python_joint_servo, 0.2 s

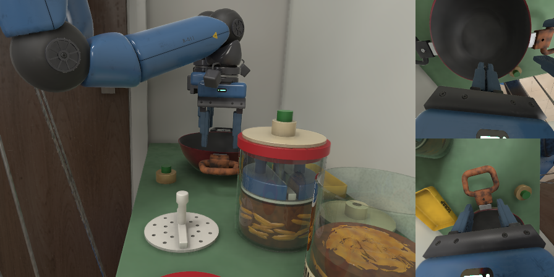R joints -25 6 102 0 -108 -46, 434 -50 101, 0 0 -100, -94 33 0, 54. L joints -21 5 106 0 -111 166, 436 82 117, 0 0 -100, -57 -82 0, 8. Torso joints 723. Base. Camera 239 -651 252, 26 94 -23, 96 -26 3
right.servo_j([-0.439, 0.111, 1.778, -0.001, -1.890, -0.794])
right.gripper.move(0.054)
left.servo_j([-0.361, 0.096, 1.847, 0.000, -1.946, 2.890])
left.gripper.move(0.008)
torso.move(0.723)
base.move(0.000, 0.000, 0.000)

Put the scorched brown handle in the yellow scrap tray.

right.servo_j([-0.439, 0.109, 1.781, -0.001, -1.888, -0.794])
left.servo_j([-0.362, 0.097, 1.845, -0.001, -1.945, 2.890])
left.gripper.move(0.005)
